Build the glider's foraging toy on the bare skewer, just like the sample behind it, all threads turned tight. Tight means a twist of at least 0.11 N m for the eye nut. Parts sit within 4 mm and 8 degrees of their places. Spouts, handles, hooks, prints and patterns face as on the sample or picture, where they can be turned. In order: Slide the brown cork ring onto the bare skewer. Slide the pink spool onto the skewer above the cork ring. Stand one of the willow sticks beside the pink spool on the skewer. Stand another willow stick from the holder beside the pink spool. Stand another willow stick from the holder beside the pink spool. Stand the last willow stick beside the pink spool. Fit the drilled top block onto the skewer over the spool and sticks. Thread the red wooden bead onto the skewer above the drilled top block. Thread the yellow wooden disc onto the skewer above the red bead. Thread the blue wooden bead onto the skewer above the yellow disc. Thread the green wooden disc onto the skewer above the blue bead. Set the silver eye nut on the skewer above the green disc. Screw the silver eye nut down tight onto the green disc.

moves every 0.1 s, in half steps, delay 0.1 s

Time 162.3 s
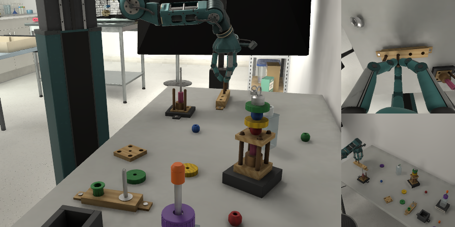C519 R548568555500600500423500436006t500489653i509505653m489506653e470505552

R498430499t500509495i488493492m511494493
R500438500t500508496i489494494
R501458498
R500478500
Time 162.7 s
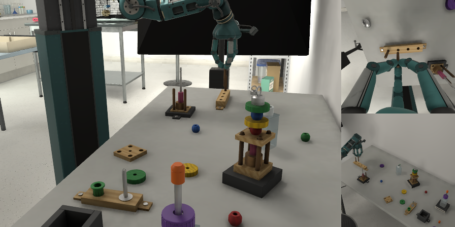C519 R548556555500600500423500436004t500490652i508505652m490506652e469505552

hold
R500500500
hold
hold
R495498496500504500500
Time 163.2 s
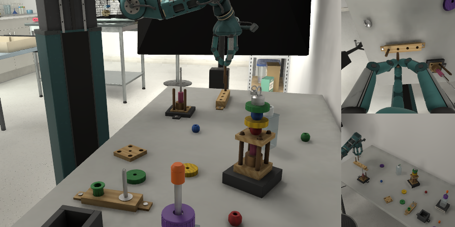C519 R548554555500600500423500436004t500490652i508505652m490506652e470505552

R486496491500508500500
R474494482500514500500
R462490474500522500500
R448486465500530500500
